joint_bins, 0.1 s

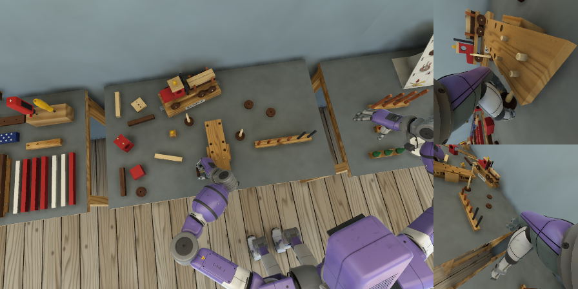R joints 92 76 -44 95 94 -76 -12, 509 -381 237, 0 0 -100, 88 48 0, 96, tips 15 -12 123, 21 106 124, 4 106 125, -13 107 122. L joints 106 55 -100 106 32 -80 43, 547 330 43, -4 63 -77, -99 10 13, 27, tips 15 -17 124, 15 -74 125, 6 -45 62, -10 -43 56. Torso joints 428. Base. Camera 370 289 1181, 24 -6 -97, -26 -96 0

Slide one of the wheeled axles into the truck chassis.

128 128 128 128 128 128 128 255 128 128 128 128 128 128 128 128 128 128 128 128 128 130 131 128 133 132 129 33 127 130 129 128 126 129 128 128 128 128 128 128 128 128 128 128
